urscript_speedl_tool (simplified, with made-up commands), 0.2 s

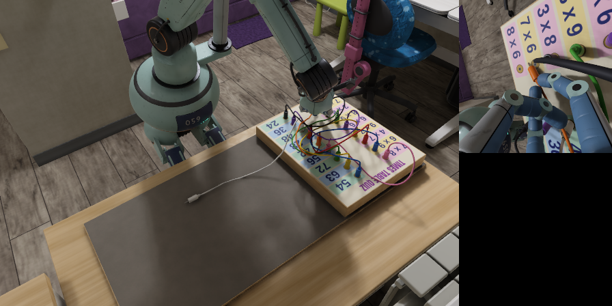R 216 689 834, 19 80 57, -25 60 -76, 19, tips 0 29 102, 10 6 147, -10 6 147. Base. Camera 780, -5 72 69, 100 7 0

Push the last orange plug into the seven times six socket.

speedl(in_tool([-0.012, -0.001, 0.001, 0.00, 0.00, 0.00]), a=5)
rq_move(221)
set_thumb([0.000, 0.000, 0.000])
set_index([0.000, 0.000, 0.000])
set_middle([0.000, 0.000, 0.000])
set_base([0.000, 0.000, 0.00])
